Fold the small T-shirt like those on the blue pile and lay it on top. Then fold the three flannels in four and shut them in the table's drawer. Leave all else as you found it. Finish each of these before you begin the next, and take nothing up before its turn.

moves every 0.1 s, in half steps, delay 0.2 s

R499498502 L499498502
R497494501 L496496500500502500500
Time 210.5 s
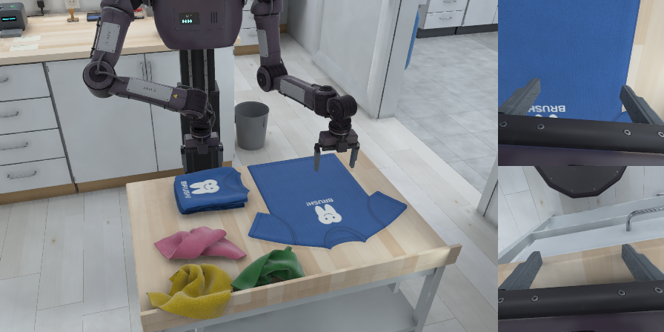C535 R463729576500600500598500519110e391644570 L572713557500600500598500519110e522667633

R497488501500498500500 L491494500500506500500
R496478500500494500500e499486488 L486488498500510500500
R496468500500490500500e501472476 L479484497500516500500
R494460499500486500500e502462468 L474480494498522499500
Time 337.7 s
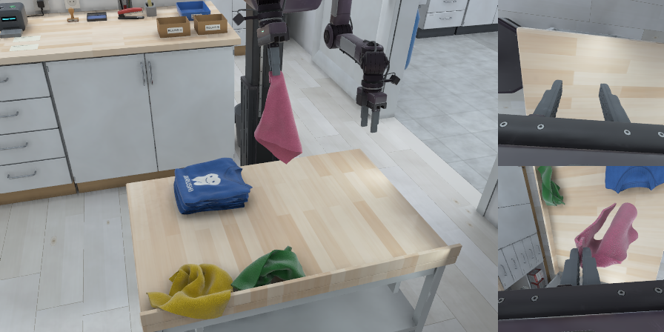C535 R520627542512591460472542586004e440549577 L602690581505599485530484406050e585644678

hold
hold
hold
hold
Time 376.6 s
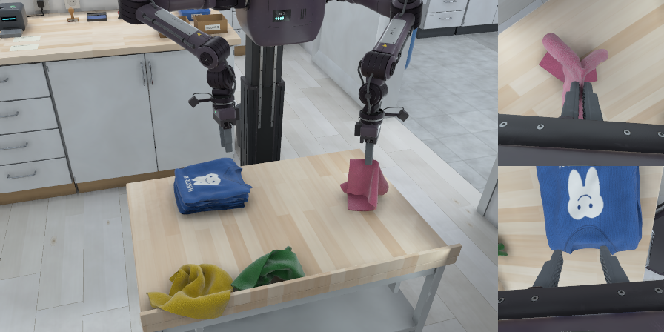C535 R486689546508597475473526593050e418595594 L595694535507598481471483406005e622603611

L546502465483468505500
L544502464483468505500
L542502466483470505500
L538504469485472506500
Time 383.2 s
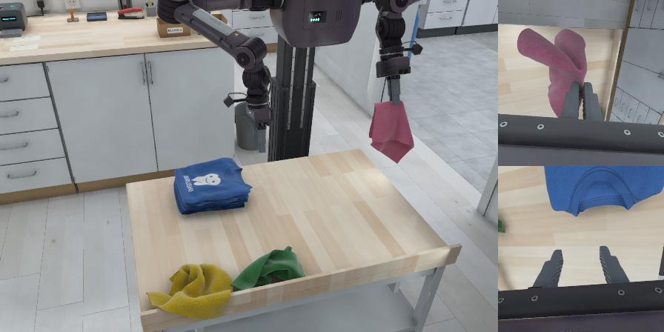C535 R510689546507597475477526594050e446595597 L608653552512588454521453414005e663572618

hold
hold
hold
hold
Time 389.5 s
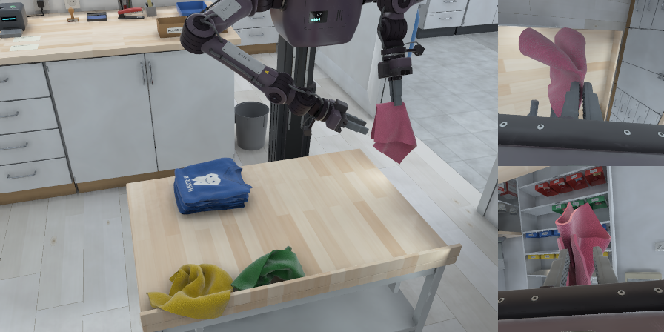C535 R593675556592538497503501600032e466612579 L610653552511588454522453414005e664572618

R527510502
R527510500
R527508502
R525508501
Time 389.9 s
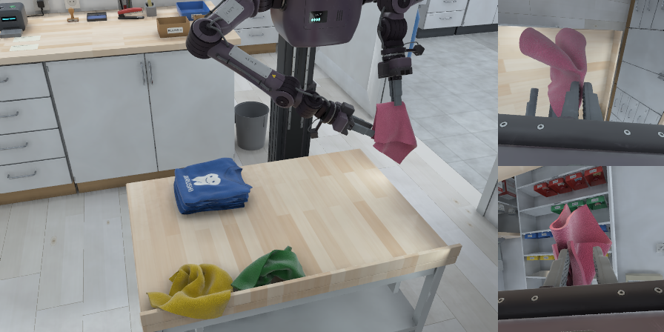C535 R598677556592538497503501600032e469614578 L610653552511588454522453414005e664572618

R522508503
R515506500500500500500
R508502500e515498492
R504500501
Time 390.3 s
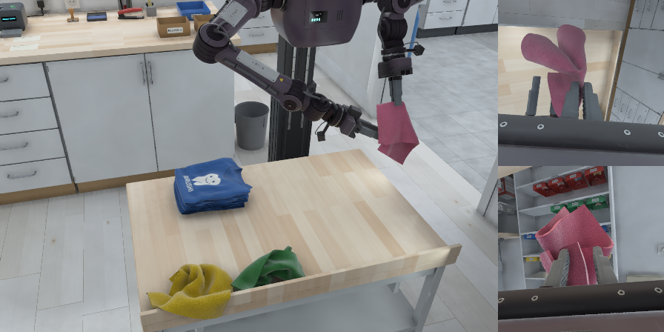C535 R603680556592538497503501600032e474617576 L610653552511588454522453414005e664572618

hold
hold
hold
R499498502500500500468
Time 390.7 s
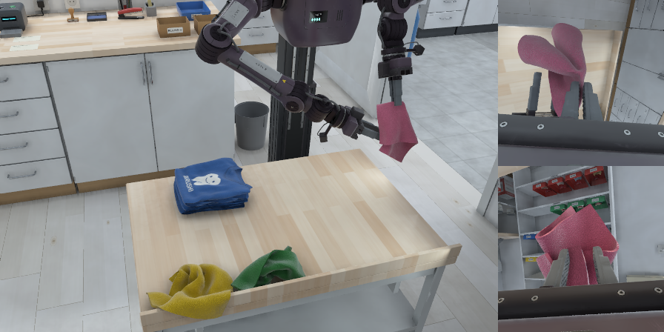C535 R605680555592538497502501600032e476616575 L610653552511588454522453414005e664572618

hold
hold
hold
hold
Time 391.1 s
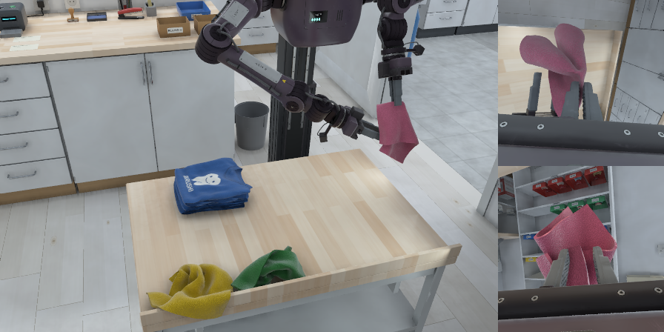C535 R604680555592538498502500600032e475616575 L610653552511588454522453414005e664572618

hold
hold
hold
hold
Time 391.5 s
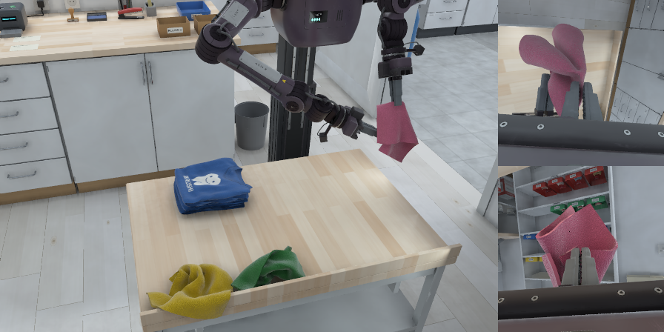C535 R604680555592538498502500600000e475616575 L610653552511588454522453414005e664572618

hold
hold
hold
R501498502
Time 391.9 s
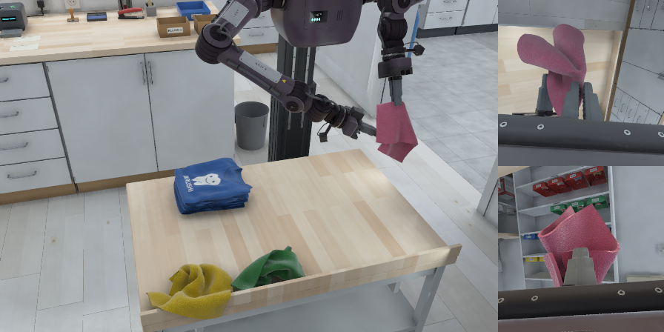C535 R604680555592538498502500600000e475616575 L610653552511588454522453414005e664572618

hold
hold
hold
hold
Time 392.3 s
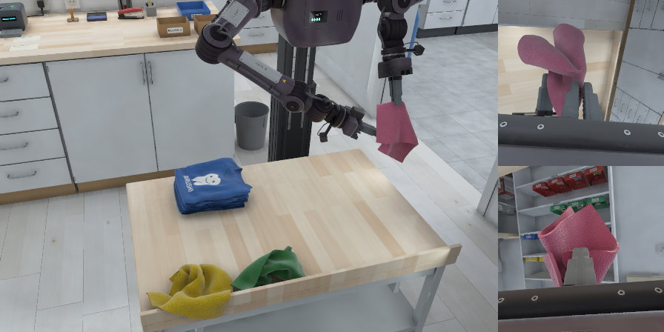C535 R605680555592538498502500600000e476616575 L610653552511588454522453414005e664572618

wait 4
R497498503500500500534
R493496502
R487494500
R483492501
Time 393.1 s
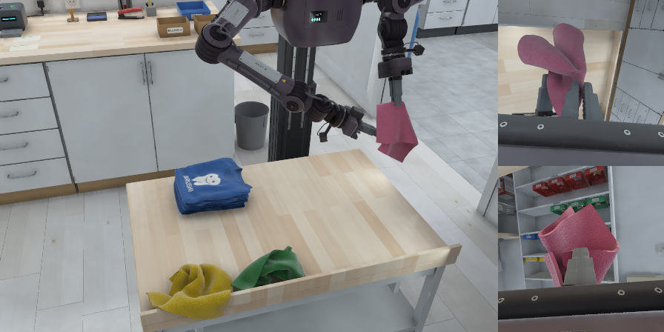C535 R604680555592538498502500600000e475616575 L610653552511588454522453414005e664572618

R479490502
R477488501
R475488499
R477488499
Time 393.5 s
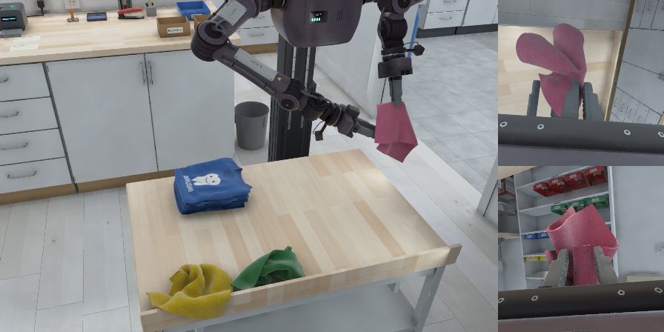C535 R600678555592538497503500600034e472615576 L610653552511588454522453414005e664572618

R477490499
R481492501
R487494500
R493494502
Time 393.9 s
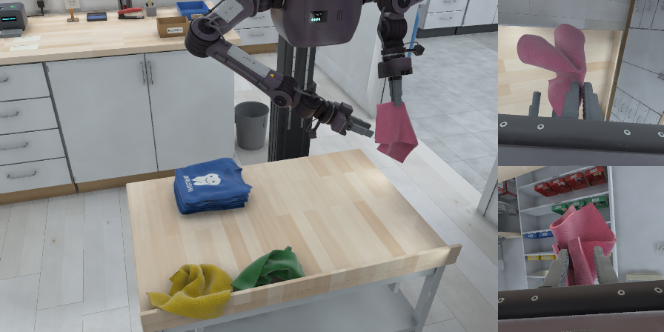C535 R595676554592538497503500600034e468613578 L610653552511588454522453414005e664572618

hold
R499498502
hold
hold
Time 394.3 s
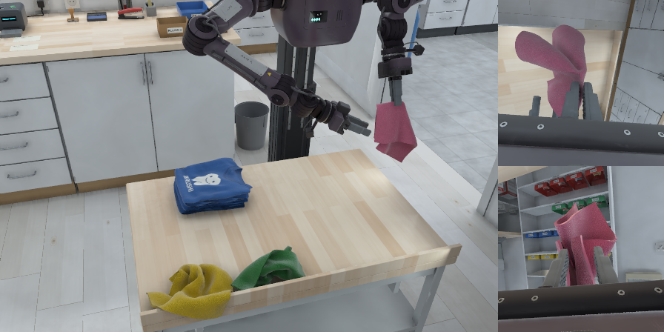C535 R593675554592538498502500600034e466612579 L610653552511588454522453414005e664572618

hold
hold
hold
hold
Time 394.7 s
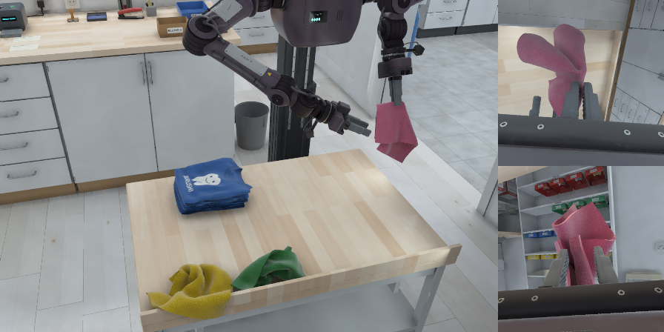C535 R593676554592538498502500600034e466612579 L610653552511588454522453414005e664572618

hold
hold
hold
hold
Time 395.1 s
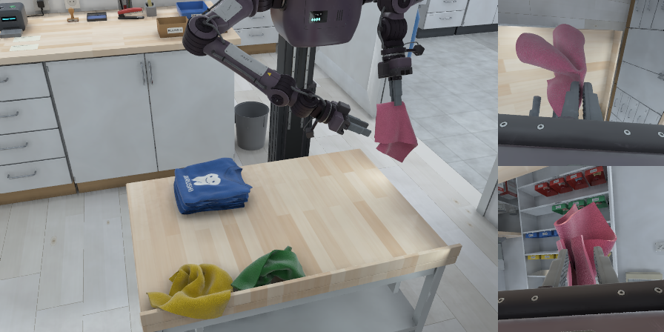C535 R593676554592538498502500600034e466612579 L610653552511588454522453414005e664572618

hold
hold
hold
hold
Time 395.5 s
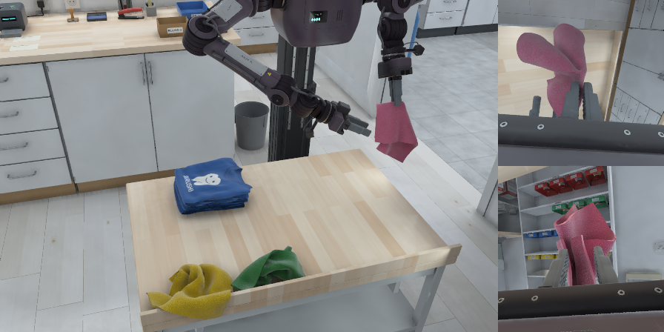C535 R593676554592538498502500600034e466612579 L610653552511588454522453414005e664572618

hold
hold
hold
hold
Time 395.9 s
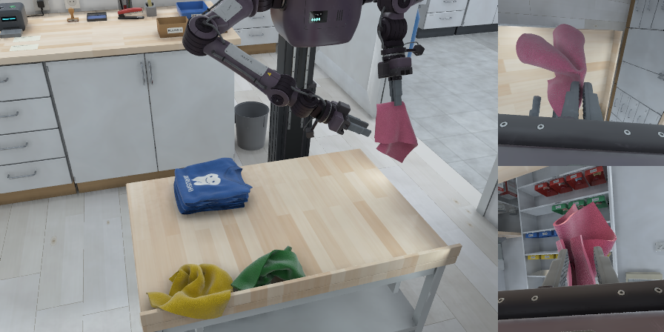C535 R593676554592538498502500600034e466612579 L610653552511588454522453414005e664572618

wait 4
R499498502500500500497
R500498500
R502498494
R503498489
R505498485
R505498483
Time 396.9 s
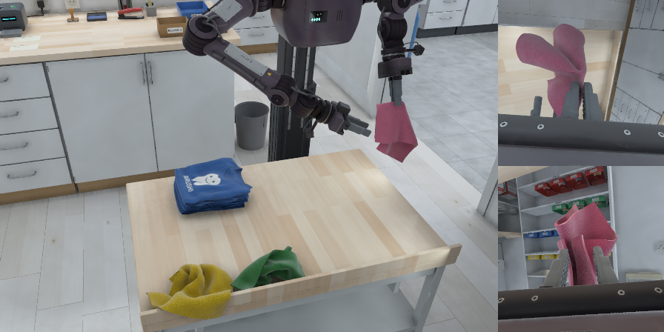C535 R594675553592538498502500600031e466612579 L610653552511588454522453414005e664572618

R505498483
R505498485
R504498487
R507500492
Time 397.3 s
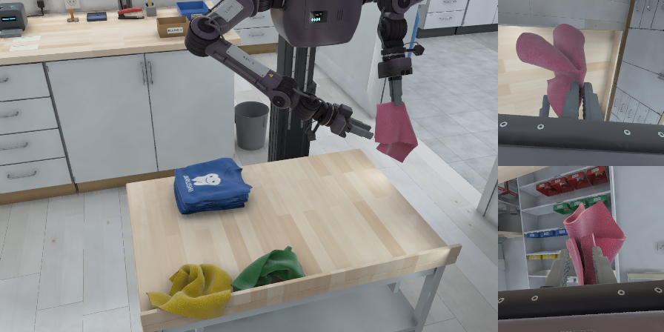C535 R594675549592538498502500600031e468612578 L610653552511588454522453414005e664572618

R509502497
R513504500
R518504501e523500486
R521506500e525504487
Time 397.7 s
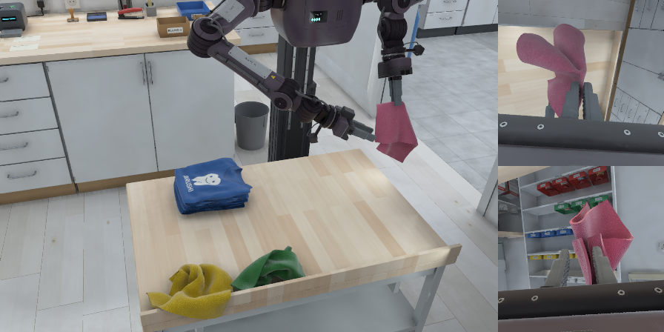C535 R596676547592538498502500600031e470613577 L610653552511588454522453414005e664572618

R522508503e524508489
R524508505
R524508505
R520508504
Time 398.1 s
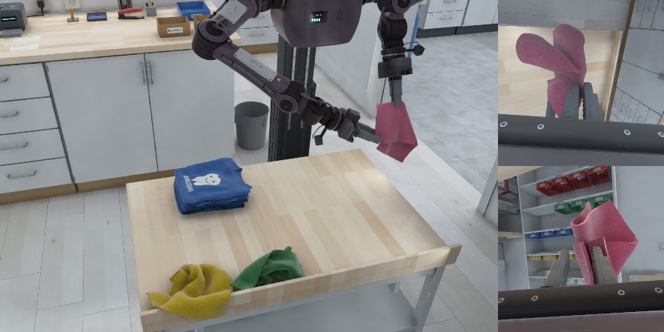C535 R601678547592538498502500600031e475614574 L610653552511588454522453414005e664572618

R517506505
R511504503
R508502502
R505500504
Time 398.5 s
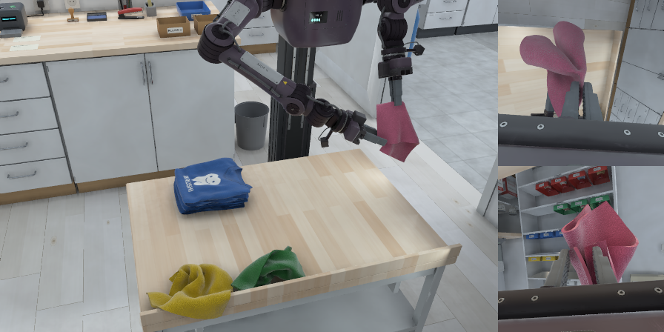C535 R605679547592538498502500600031e478616573 L610653552511588454522453414005e664572618

hold
hold
hold
hold
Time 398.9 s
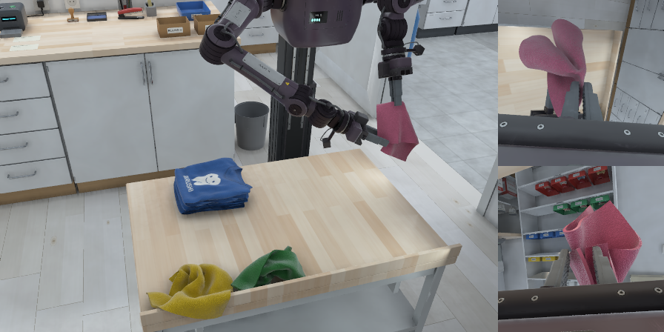C535 R606680547592538498502500600031e479616573 L610653552511588454522453414005e664572618

hold
hold
R499498502
R499498502500500500490
R499498502500500500490
R499498502500500500490
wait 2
R501498502500500500490
R501498502500500500490
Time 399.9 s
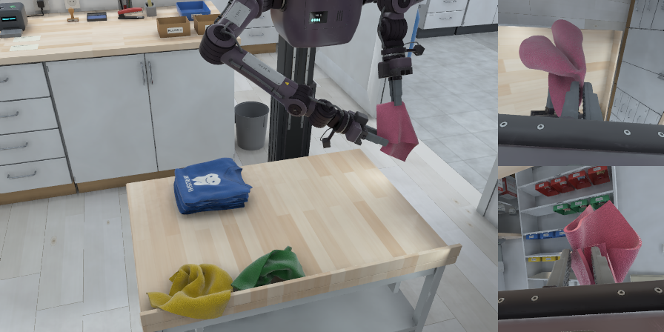C535 R606680547592538498502500600021e478616573 L610653552511588454522453414005e664572618

R499500502500500500490
hold
R499498504500500500492
R501498504500500500494
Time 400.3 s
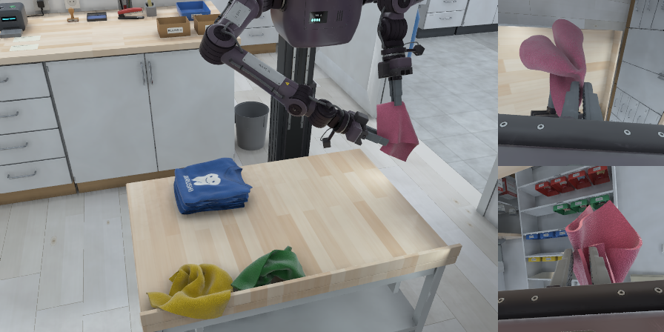C535 R606680547592538498502500600011e479616573 L610653552511588454522453414005e664572618

R501498502500500500494
hold
hold
hold
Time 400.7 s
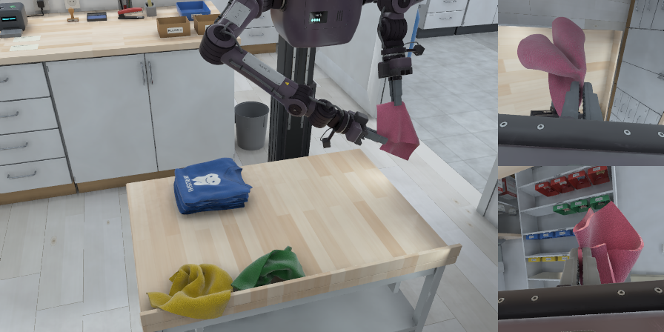C535 R606680547592538498502500600004e479616573 L610653552511588454522453414005e664572618

R499498502499500502490
hold
hold
hold
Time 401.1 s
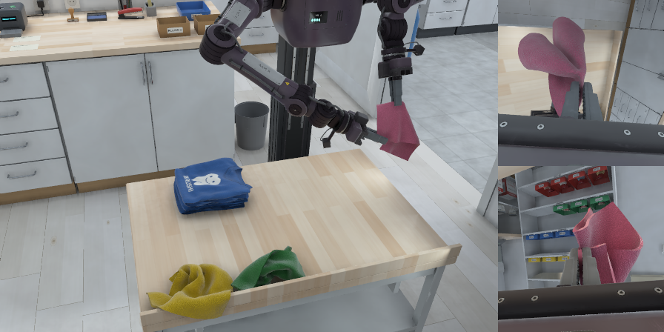C535 R606680547592539498502500600004e479616573 L610653552511588454522453414005e664572618

hold
hold
hold
hold
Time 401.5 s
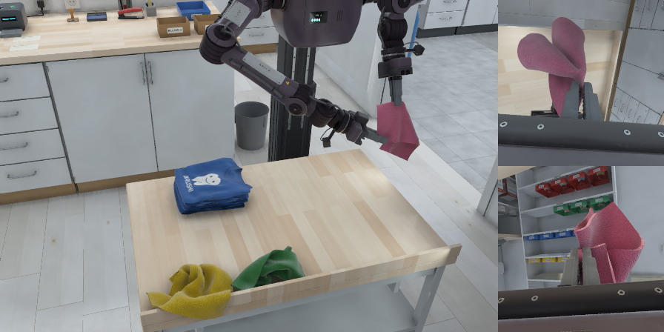C535 R606680547592539498502500600004e479616573 L610653552511588454522453414005e664572618

hold
R495496503 L501502502499500502500
R491494502 L503508503499500504500
R485490502 L507514504498502506500
R481488501 L510518503498502506500
R475486499 L511522503498502508500
R473486498 L511526505497502510500
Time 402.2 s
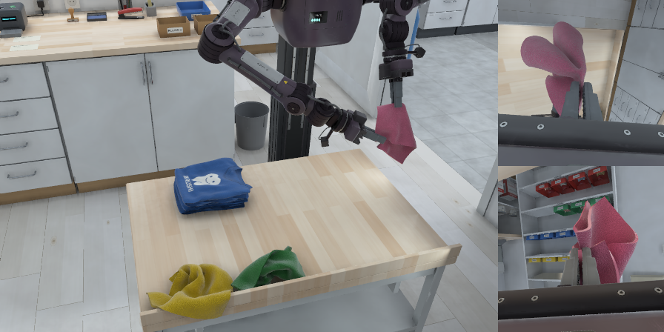C535 R603679547592539498503500600004e476615574 L611656552508588454523453415005e667575620

R475486499 L511524503497502510500
R479486500 L511520503498502508500
R483490501 L507514504496500505500
R487494500 L505510504497500503500
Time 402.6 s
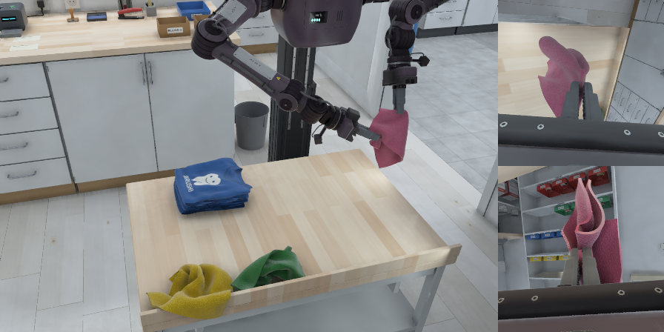C535 R598676546592539498502500600004e472613575 L613661552503588453524453415005e671579624

hold
R498498501 L501500502
hold
hold
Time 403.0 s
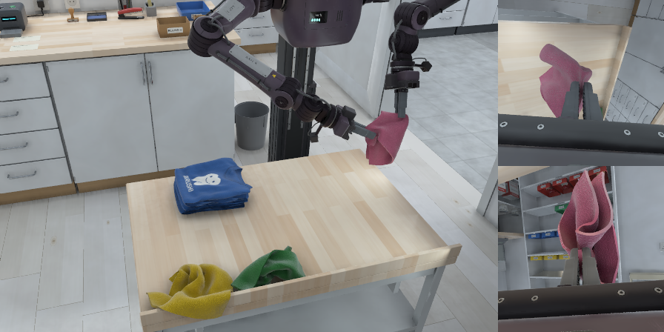C535 R596675546592539498502500600004e470612577 L615663552500587451525453416005e674581626

L499498502500500500535
hold
hold
hold
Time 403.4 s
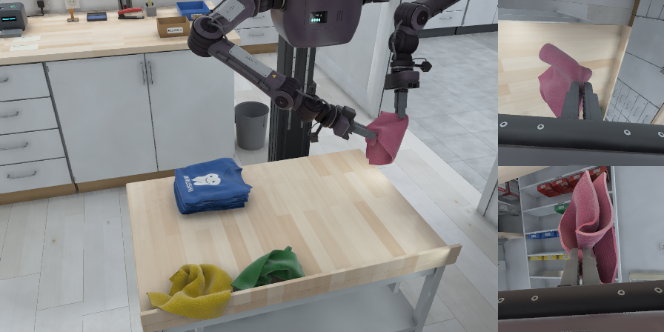C535 R596675546592539498502500600004e470612577 L614663552500587451525453415005e674581626

hold
hold
hold
hold
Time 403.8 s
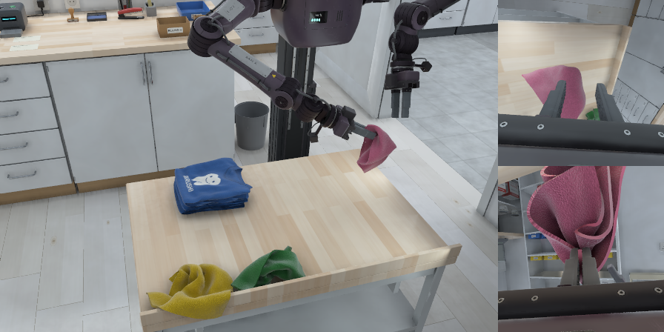C535 R596675546592539498502500600004e470612577 L615663552500587451525453415040e674581626

hold
R497496503498500501500 L503496505
R495494503495500503500 L507492506499502502500
R491490502492500506500 L512486510499502504500
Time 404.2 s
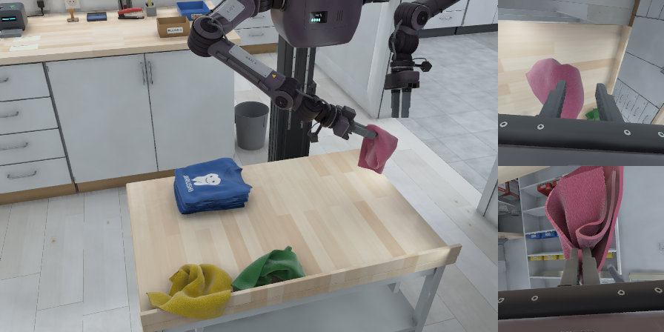C535 R596675546592539498502500600004e469612577 L615663552500587451525453415040e674581626

R487486502486500511500 L516482511498502506500
R483482501483502514500 L519480514498504508500
R481482501483502516500e492466500 L520478516498506508500
R479480500480502519500e491468502 L523476515497506510500
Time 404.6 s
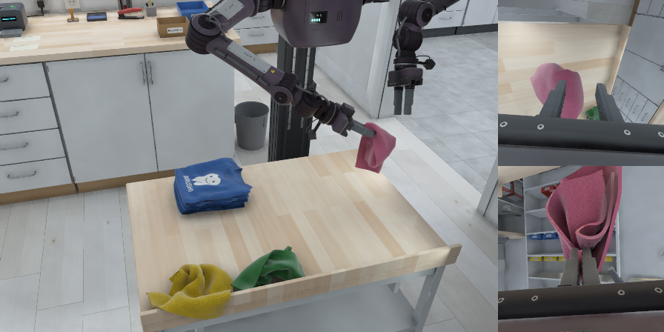C535 R593673546589544494502508600004e467608578 L617660554496587451525453415040e678581633

R479476500480502519500e491474503 L523476515497506510500
R479476502480502519500e491472503 L522480517497506510500
R479478502480502519500 L518482516497506510500
R483476501480502519500 L514484515497506510500
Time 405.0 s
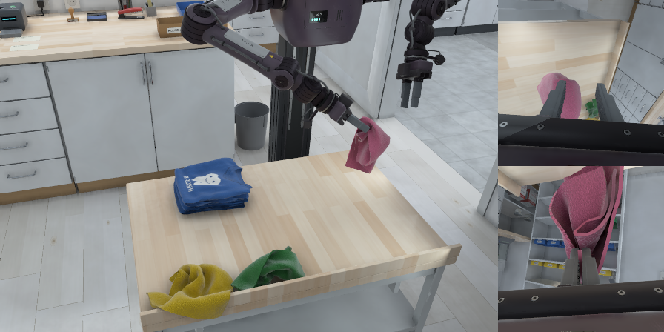C535 R589669545584553487502520598003e465603578 L622656556489586449525453415040e683582641

R483478501480502517500 L508490515497506511500
R485478502484502518500 L504498516498504512500
R486478504486504519500 L501504517498502514500
R488476507487504521500 L499510518497504516500
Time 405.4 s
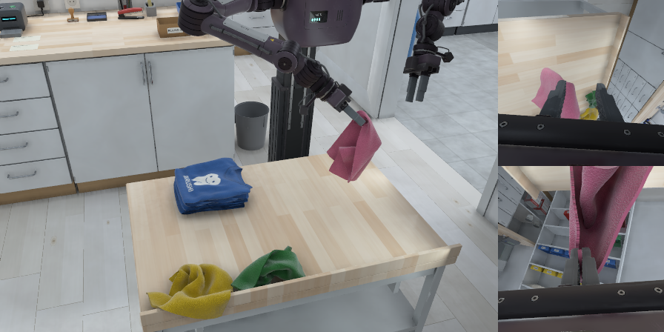C535 R585664545575562477500535594003e463597579 L625653559480583448525453415040e687585651

R487476509487504521500 L497514522497504516500
R487472509485504523500 L496518526497504518500
R485472508485502523500 L495522530496504520500
R484472506485504523500e534456485 L495526530496506520500
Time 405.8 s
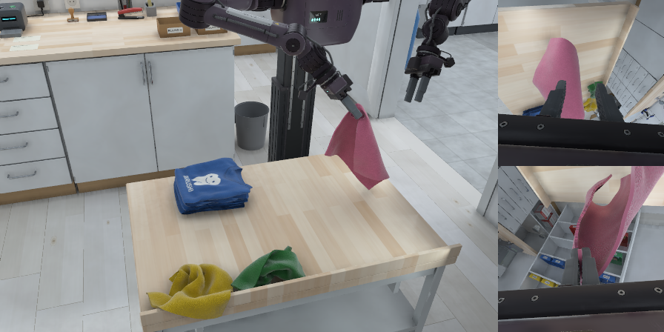C535 R582660546564570469496544590003e464592578 L625655563470580448528455415040e690589660

R485470508485504523500e538456484 L493528531496506520500
R485470508487504523500 L491528531498504520500
R485472508487504523500 L491528531496504520500
R485474508487504521500 L491530529496506520500
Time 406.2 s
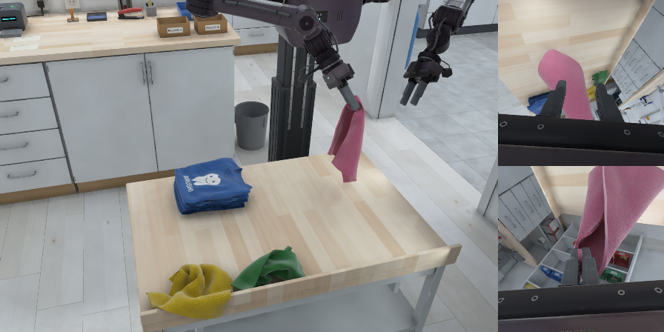C535 R579653548549576458490553584003e472582575 L624662570455572447531457415040e691595672

R487474509488502519500 L492528527496504520500
R488476507488502517500 L492526527497504518500
R488478507488502517500 L493522525498504514500
R490480505492502514500 L494520521498504512500
